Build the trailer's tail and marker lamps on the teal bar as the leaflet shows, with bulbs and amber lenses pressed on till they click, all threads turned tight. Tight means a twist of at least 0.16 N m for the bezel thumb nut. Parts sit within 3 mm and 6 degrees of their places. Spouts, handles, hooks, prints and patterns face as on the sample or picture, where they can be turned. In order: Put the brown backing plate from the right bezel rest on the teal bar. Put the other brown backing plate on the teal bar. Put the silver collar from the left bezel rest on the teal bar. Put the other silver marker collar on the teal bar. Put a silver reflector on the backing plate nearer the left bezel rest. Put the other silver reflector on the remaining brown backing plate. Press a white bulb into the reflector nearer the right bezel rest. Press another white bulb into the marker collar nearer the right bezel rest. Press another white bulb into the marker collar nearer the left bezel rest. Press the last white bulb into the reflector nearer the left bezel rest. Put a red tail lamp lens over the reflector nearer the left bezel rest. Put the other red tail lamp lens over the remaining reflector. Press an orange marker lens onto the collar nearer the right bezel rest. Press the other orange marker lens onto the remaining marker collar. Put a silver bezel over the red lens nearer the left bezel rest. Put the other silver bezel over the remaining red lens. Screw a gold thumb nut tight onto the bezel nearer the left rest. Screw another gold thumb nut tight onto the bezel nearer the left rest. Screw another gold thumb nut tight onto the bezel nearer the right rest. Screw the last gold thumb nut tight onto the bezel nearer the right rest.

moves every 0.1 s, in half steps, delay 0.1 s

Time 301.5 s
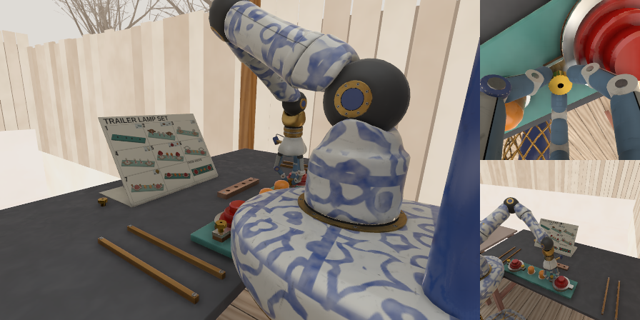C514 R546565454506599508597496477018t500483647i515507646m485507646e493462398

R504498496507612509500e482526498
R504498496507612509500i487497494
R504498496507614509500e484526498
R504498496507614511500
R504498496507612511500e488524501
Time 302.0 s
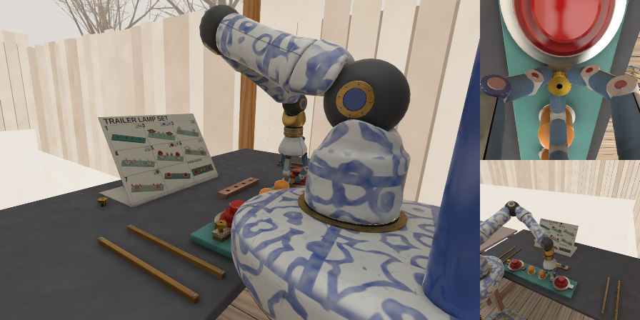C514 R547565454506599509530507405018t500482647i514508646m483506646e489468398

R502498496505612511500i490496494m514495493
R502498496505612509500
R502498496505606509500t500509496i493496496m511496495e490520499
R502492496503568506500t500503499i497499499m504498499
R502488498502526502500t500499500i500500501m500499500
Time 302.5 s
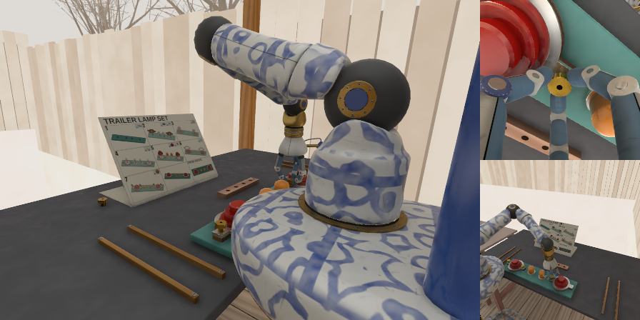C514 R547565454506599509438510422019t500483647i514509645m482508646e486473398

Rt500498500i501501500m499499499
R500494498t500497500i501501500m499499499
Rt500497500i502501500m499500499
Rt500496500i503502500m497501499
hold
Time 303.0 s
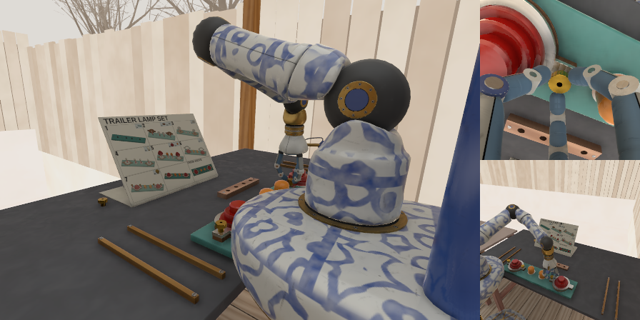C514 R547563453506599509435510425025t500480647i516510646m479508646e486472397

R500498500500492500500t500497500i502501500m499501500
R500492500496450496500i502501501m501501501
R498488498495406491500i502500501m502502501e508478497
R498490498493384489500i502500501e510476497
R500496500493378489500i502500500e512476499
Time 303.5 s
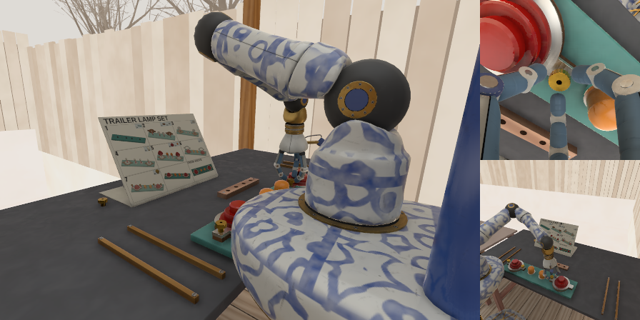C514 R547562453505599509474510404030t500476647i519512647m479511647e487468397

R500498500493378489500m500501500
R500500500493378489500
R500500498493378487500e518474500
R500498500493378487500
R500498500493378489500
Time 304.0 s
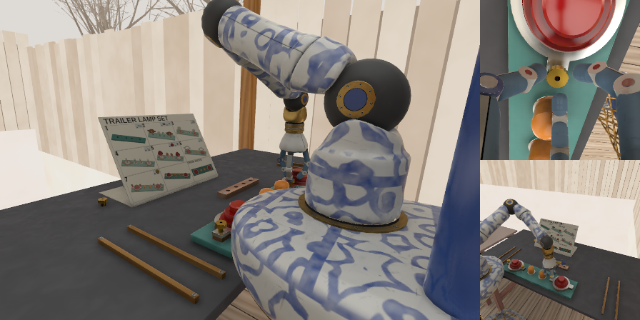C514 R547562453506599509576501435031t500476647i520512647m479512647e492460397

R500500500491378489500e524472502
R502500500491378489500
R500500500493378489500
R500498500493378489500e530470501
R500498500493378489500
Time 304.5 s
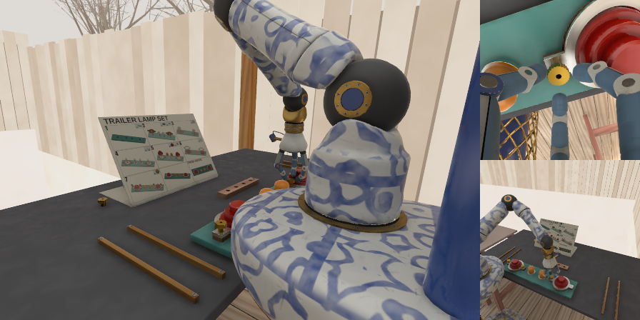C514 R547562453506599509592491539032t500476647i520512647m479512647e500452397

R500498502493378489500
R500500500493378489500e536472502
R500500500493380489500
R498500500493380489500
R500498500493378489500
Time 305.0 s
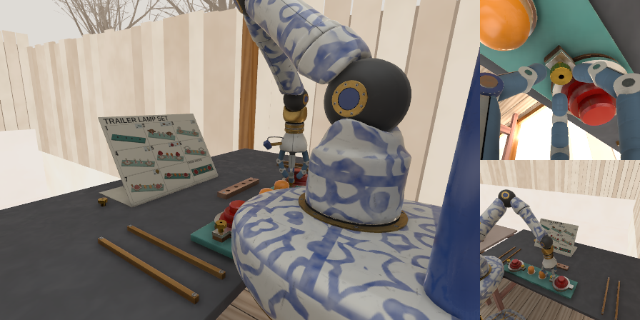C514 R547562453506599509505491599032t500476647i520512647m479512647e510444397

R502498500491378487500e538480500
R500498500491378487500
R498500500493378489500
R500498500493380489500e540482502
R500500500493380489500
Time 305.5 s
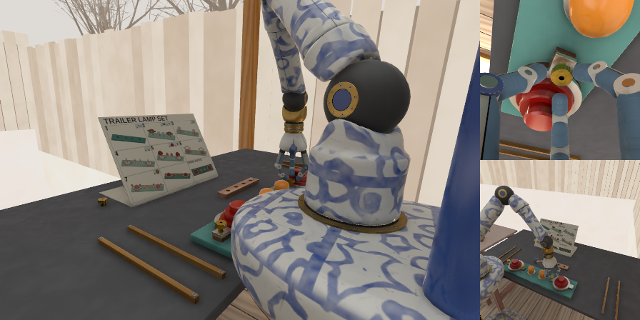C514 R547562453506599509412501548032t500476647i520512647m479512647e521439397

R500506500493378489500
R502512502493378489500t500503500i498499500m503499500
R502514502493378489500t500509500i493496500m507496500e535500512
R500514502493388489500t500502499i498499499m502499499
R500508500495428493500t500504498i493496497m506496497
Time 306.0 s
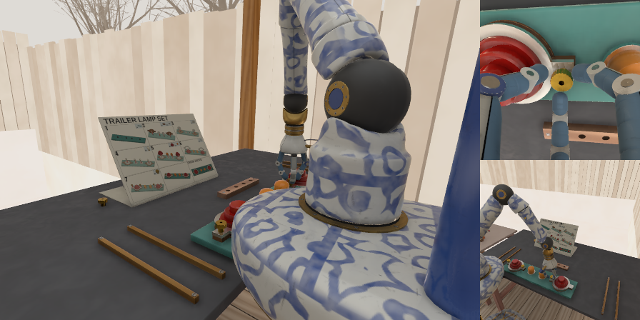C514 R547564454506599509419510443023t500481647i517510647m482510647e531438400

Rt500506496i490494494m510494494
R500500500500496500500t500509496i488493494m513493494
Rt500504498i494496497m509496496
R500498500502508500500
R500498500504550504500
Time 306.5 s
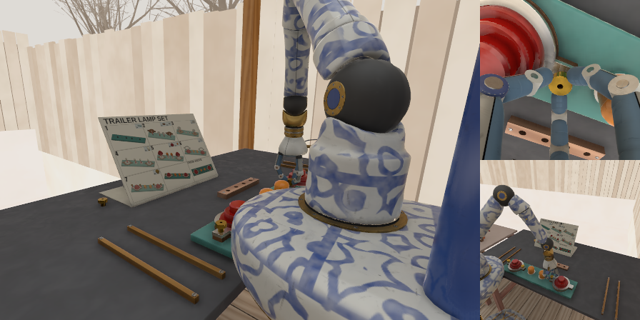C514 R547565454506599508433510427019t500483645i515508645m483509645e532438400

R500500500505594509500i493497497m508496497
R500500500507618511500i492498496m508495496
R500498500507622511500t500505498i490497496m509494495
R500500500507622511500t500506498i489496495m510493495e452514497
R500500500507622511500i488496495m511493494
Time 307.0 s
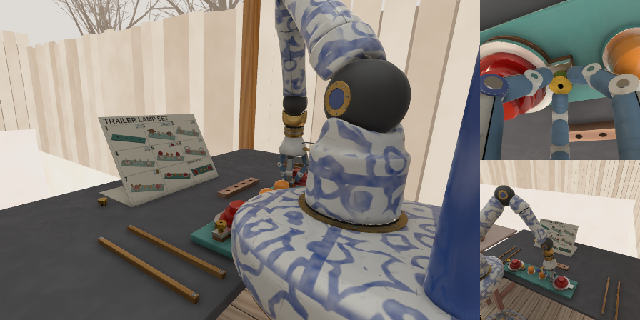C514 R547565453506599509400505508019t500483645i515508645m484509646e523440400

R500498500507622511500
R502500502507622511500
R502500502507622511500m511492494e452524497
R502500500507620511500i487497494
R502500500509620509500
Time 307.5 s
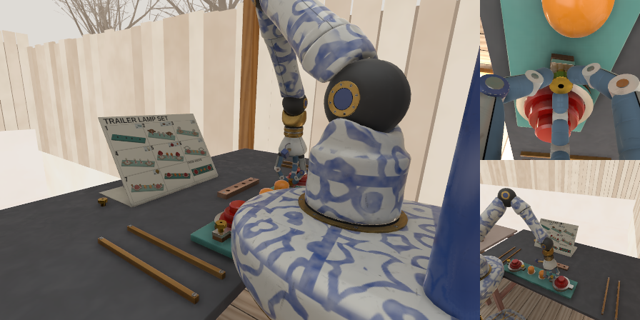C514 R546565453506600508463495593018t500484645i516508645m484509646e511446399

R504500500509622509500
R504500500507622511500e458530500
R504500500507622511500
R504500500507622511500
R506500501509622511500
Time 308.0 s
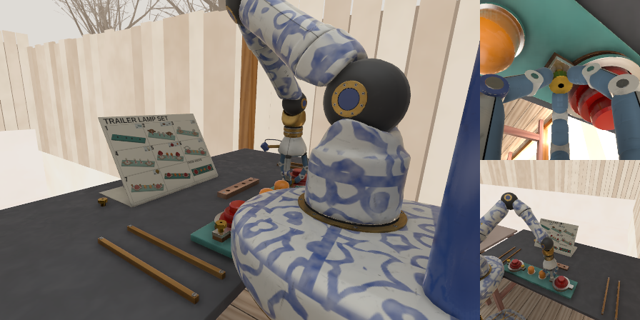C514 R546565454506600508567490574018t500483645i516508645m485509646e501453399

R506500499509622509500e468534499
R504500498507622509500
R504502498507622511500
R504502498507622511500e476530500
R504502496507622511500t500507497i487498494m510494495
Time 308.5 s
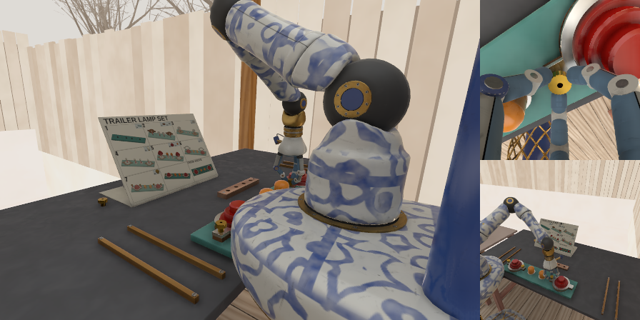C514 R546565454505600509596498472019t500482645i515507645m484507645e494461399

R504502496507622509500
R504502496507622509500e480528498
R502502496507622511500
R502502496507622511500e482528498
R502502498507622511500m512496494
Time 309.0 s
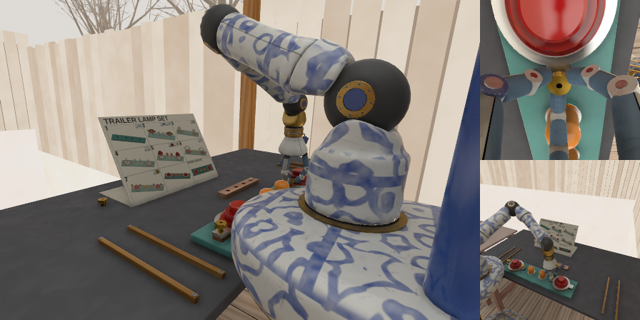C514 R547565454505599509517508402019t500482645i514508645m483507645e489467398

R502502498507622511500e484526498
R502500498505614511500t500506498i492498497m509497496
R500496498503572506500t500502499i497499499m503498499
R500490498502528502500t500499500i501500500m500499500
Rt500498500m499500500
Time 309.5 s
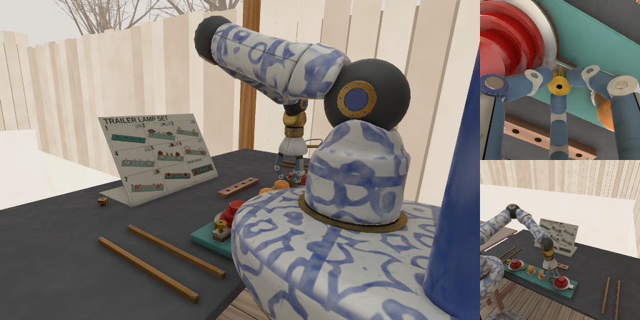C514 R547565454505599509435510425020t500482646i514509645m482508646e487471398

R500494500t500498500i502501500
Rt500497500m499500499
Rt500498500
R500498500498492498500
R500492498496450496500i502501500m500501500e500494498
